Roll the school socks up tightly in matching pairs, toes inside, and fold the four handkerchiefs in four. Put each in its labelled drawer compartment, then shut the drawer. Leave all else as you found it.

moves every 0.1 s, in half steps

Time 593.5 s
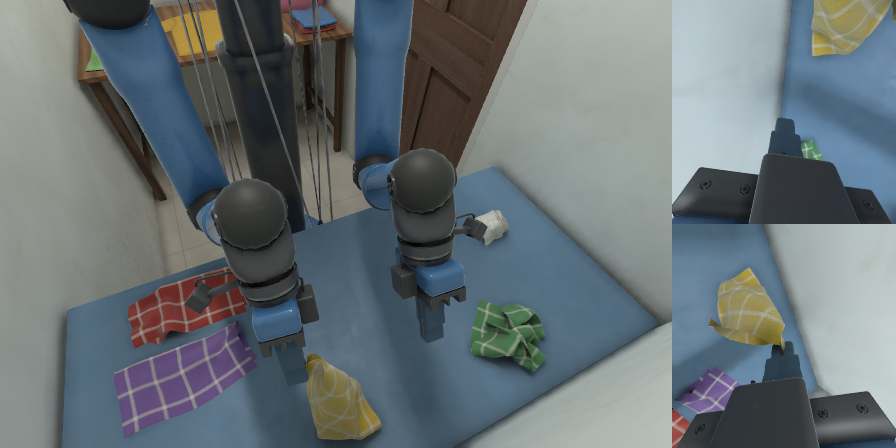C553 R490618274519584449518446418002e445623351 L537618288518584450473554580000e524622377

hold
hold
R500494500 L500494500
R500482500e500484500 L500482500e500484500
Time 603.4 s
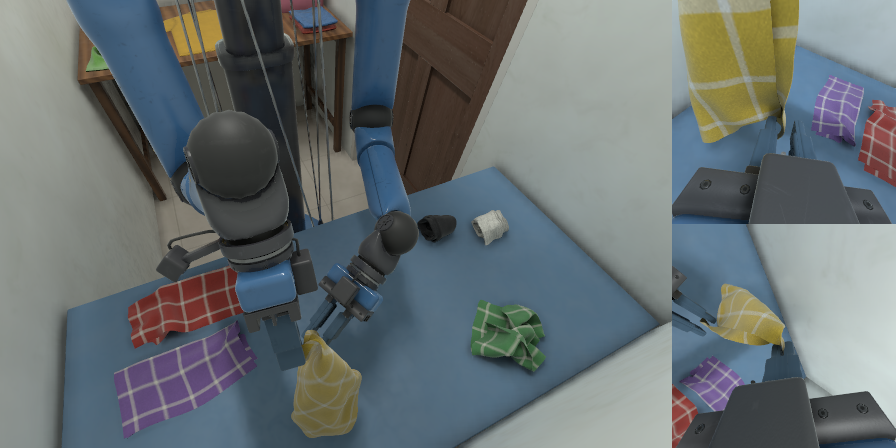C553 R490597274519584449518446418002e445603351 L493641292440547435427500568020e523612410

hold
hold
hold
hold
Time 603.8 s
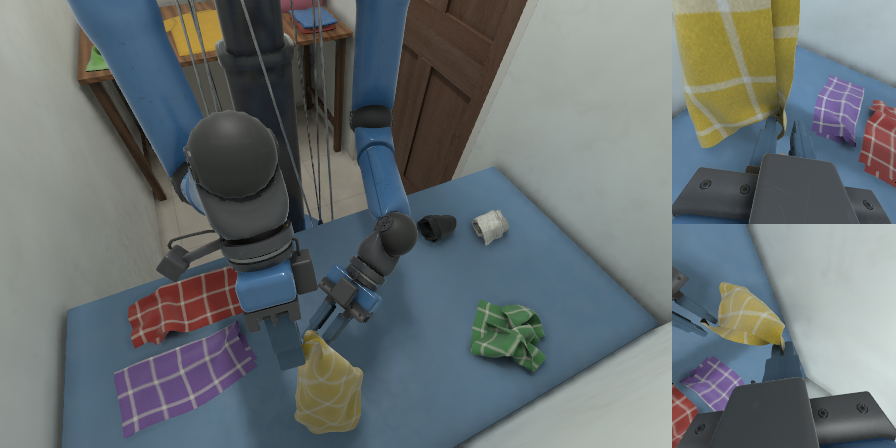C553 R490597274519584449518446418002e445603351 L493641292440547435427500568020e523612410

L500500500500500500480
hold
hold
hold
hold
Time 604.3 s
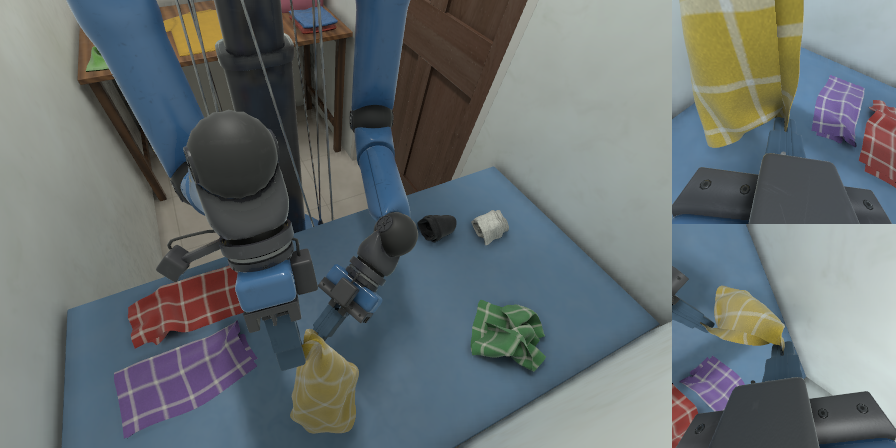C553 R490597274519584449518446418002e445603351 L493641292440547435427500568002e523612410

hold
hold
hold
hold
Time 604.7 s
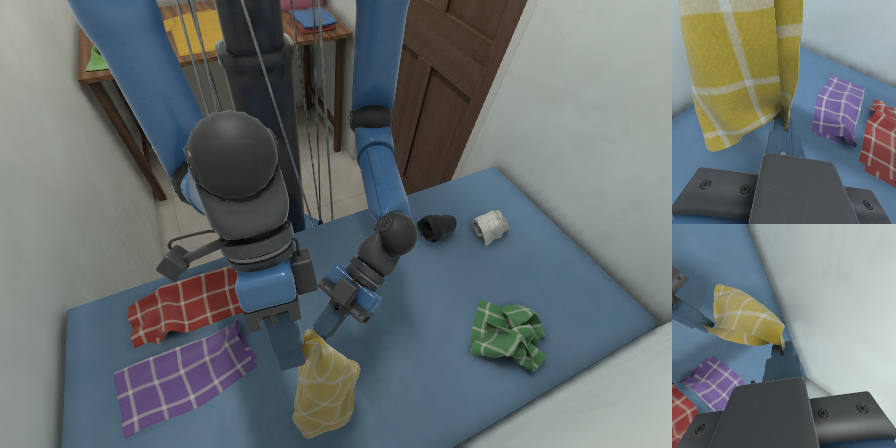C553 R490597274519584449518446418002e445603351 L493641292440547435427500568002e523612410

hold
hold
hold
hold
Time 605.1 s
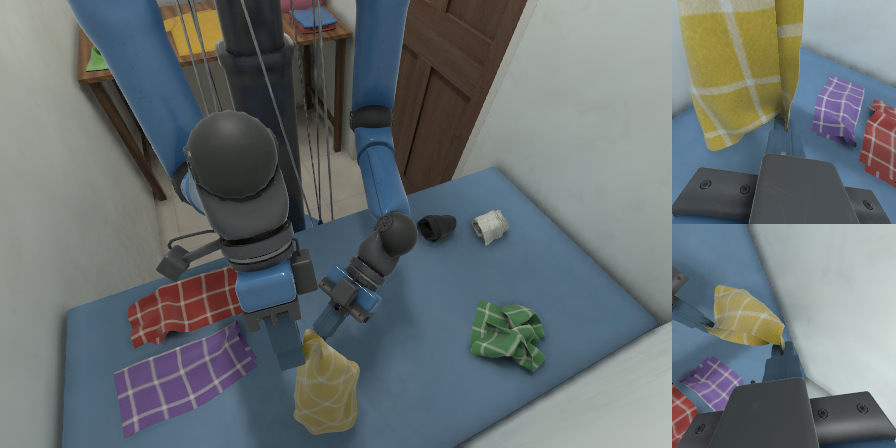C553 R490597274519584449518446418002e445603351 L493641292440547435427500568002e523612410

hold
hold
hold
hold
hold
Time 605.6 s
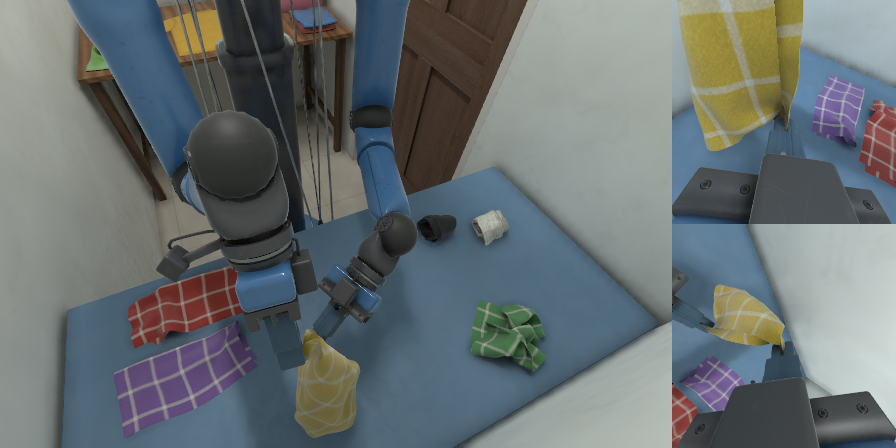C553 R490597274519584449518446418002e445603351 L493641292440547435427500568002e523612410

hold
hold
hold
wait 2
L506498502501500496500
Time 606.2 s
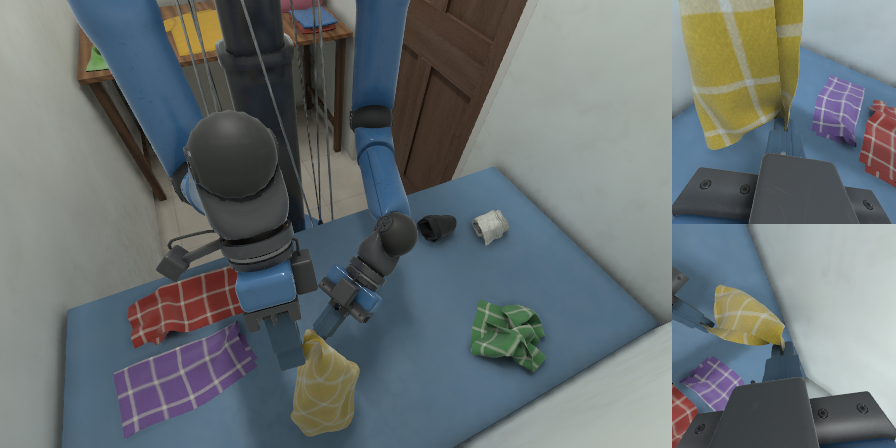C553 R490597274519584449518446418002e445603351 L493641292440547435427500568002e523612410

R500500500500498500500 L513494505503500491500
L519492507504502484500
R500500500501498503500 L524490509503502480500
R500502500501496503500 L529486508506502479500
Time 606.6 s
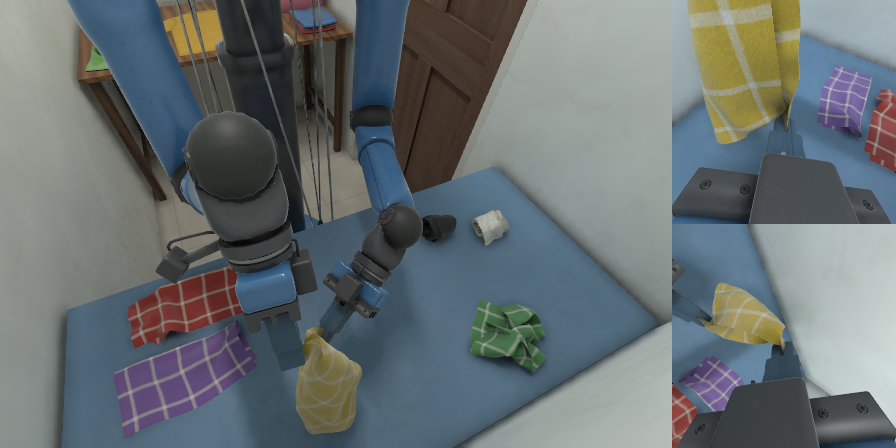C553 R490598274519584450519446418002e445603351 L497639293445554437428507569002e523612410

R502502501499496502500 L533484510506502477500
R500504500499496502500 L535482508505502474500
R500504500501496503500 L535480508505502474500
R501504498501496503500 L533478508507502475500
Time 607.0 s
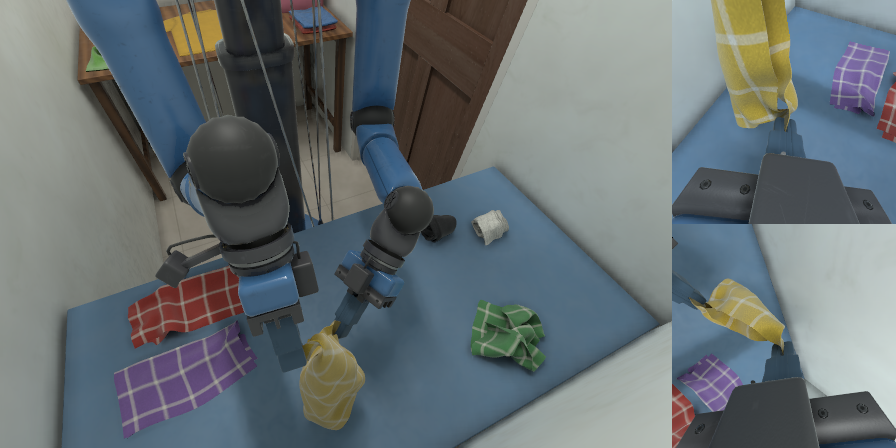C553 R490599274519585451522447418002e445603351 L504635295455566440431517570002e524612409

R501504498 L534476506507502475500
R501504498501496503500 L535474504505502474500
R501506498 L535474504505502474500
R501508498501496503500 L537470503505502474500
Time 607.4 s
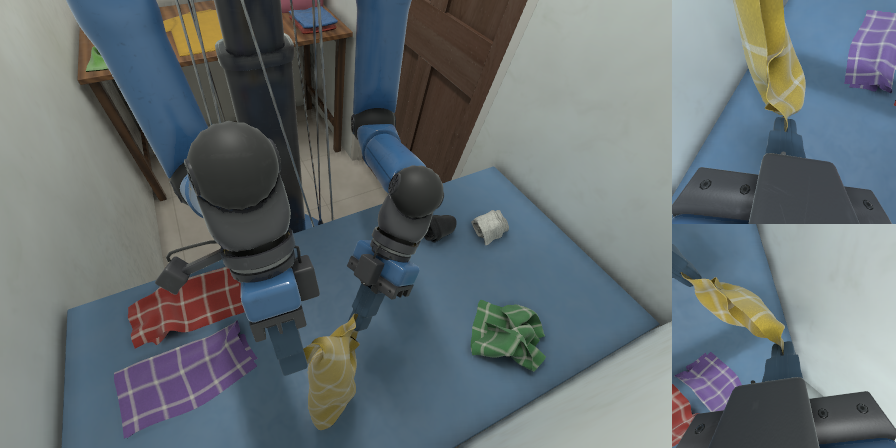C553 R490600274519585452525448418002e445603350 L512630297469576444436527572002e524611405

R501510498 L538466501507502475500
R501510498500496500500 L539466499507502475500
R499512497501496503500 L537466496505502474500
R499512497501496503500 L536466496506502472500
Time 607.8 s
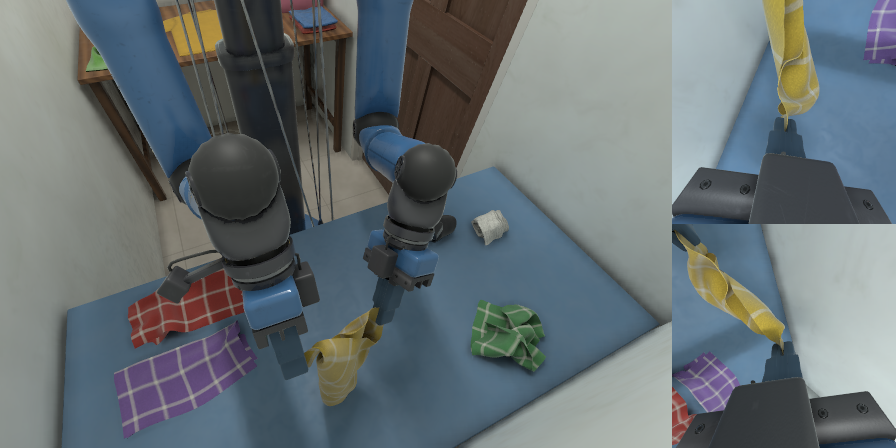C553 R490602273519586453528449419002e444603351 L521622296483583447444536574002e525610398

R501510498 L534466495508504473500
R501510498499496502500 L534468493507502475500
R501510496501496503500 L532468492505502474500
R501510498501496503500 L531470490505502474500
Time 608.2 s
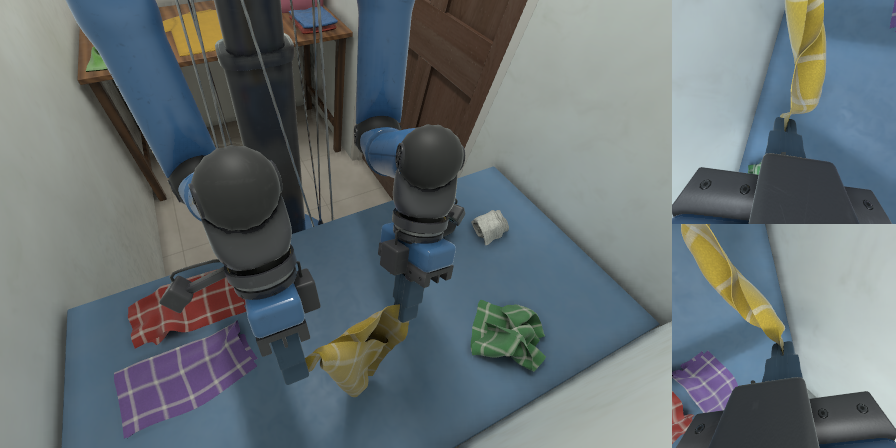C553 R491604272519586454531450419002e444603351 L528616295497587451452542577002e525608390

R501508498501496503500 L530470487505502474500
R501508498 L526474488504502476500
R501508498499498502500 L523478489505502480500
R501506498499496502500 L518482492504502484500
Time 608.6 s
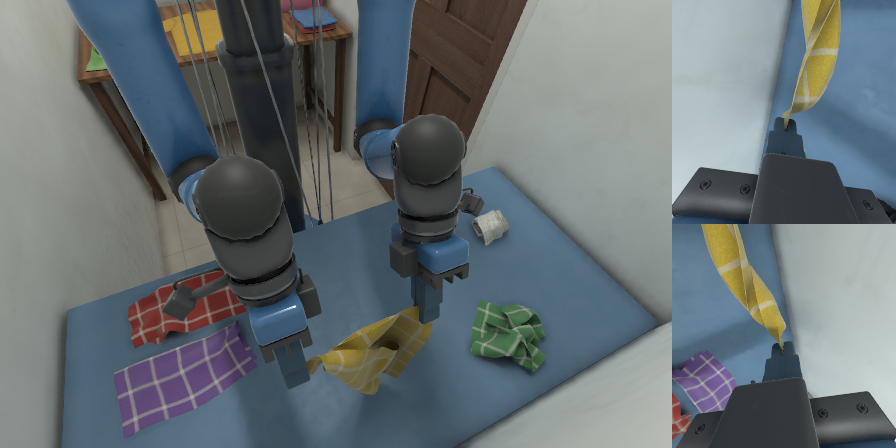C553 R491607272519587455533451420002e443603351 L535609292514588455462547580002e524605383

R501504498 L513486494502502488500
L507492498
R499500502 L503496499501500498500
hold
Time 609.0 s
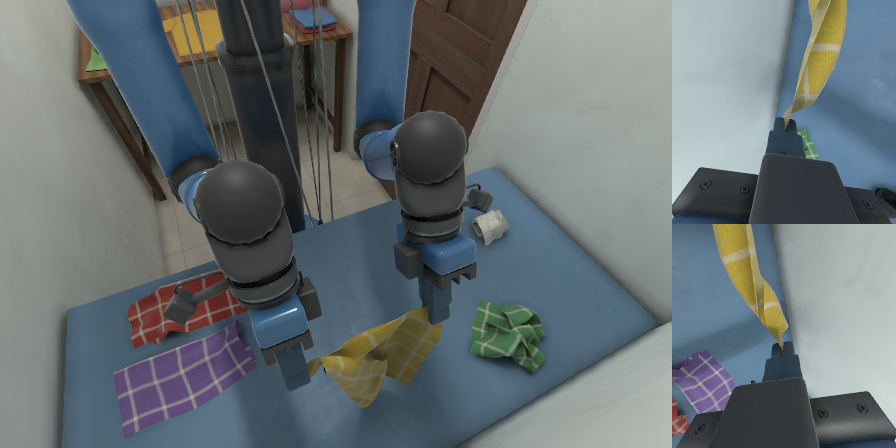C553 R491607271519587455535451420002e443604351 L536607291519588456465548580002e524604381

hold
hold
hold
hold
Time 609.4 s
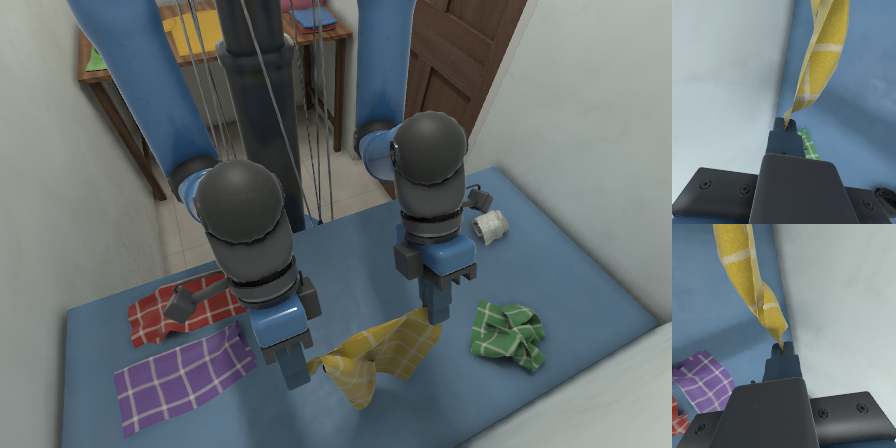C553 R491607272519587455535451420002e443604351 L536607291519588456465548581002e524604381

hold
hold
hold
hold
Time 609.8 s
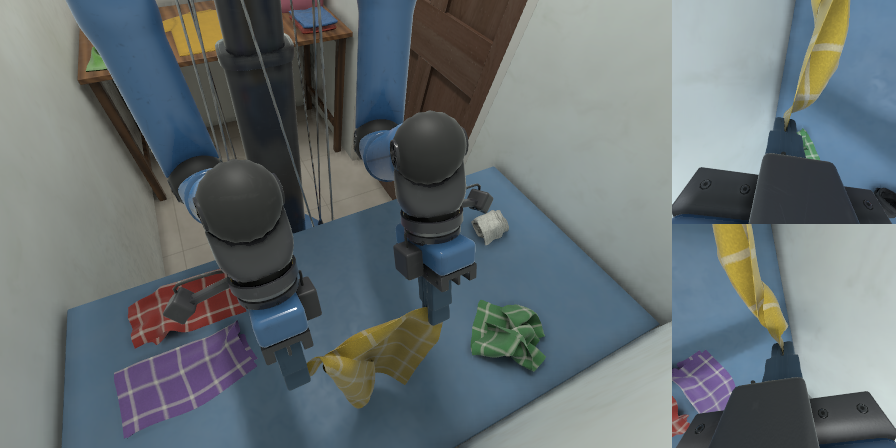C553 R491607272519587455535451420002e443604351 L536607291519588456465548580002e524604381

hold
hold
hold
hold
